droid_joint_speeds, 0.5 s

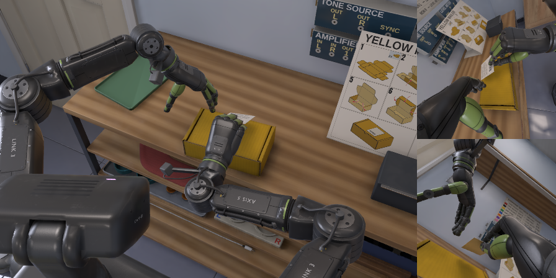R joints 81 13 -100 108 -21 -91 98, 559 54 925, 88 9 -47, 47 5 88, 0, tips 16 42 124, 17 52 125, 7 45 63, -10 43 56, -22 41 51. L joints 106 40 -98 76 114 -68 -21, 562 175 919, -11 8 -99, -56 82 13, 96, tips 15 13 123, 21 -106 124, 4 -106 125, -13 -107 122, -28 -104 102. Torso joints 268. Base. Camera -76 -270 1704, 55 34 -76, 47 -88 -6

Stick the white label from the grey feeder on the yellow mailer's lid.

[-0.12, -0.01, -0.12, -0.07, -0.14, -0.02, 0.11, 1.00, 0.000, 0.000, 0.000, 0.000, 0.000, 0.000, 0.000, 0.000, 0.000, 0.000, 0.000, 0.000, 0.000, 0.000, 0.000, -0.05, -0.15, 0.01, 0.00, -0.07, 0.09, 0.14, 0.00, 0.000, 0.000, 0.000, 0.000, 0.000, 0.000, 0.000, 0.000, 0.000, 0.000, 0.000, 0.000, 0.000, 0.000, 0.000, 0.000, 0.000, 0.000, 0.000]
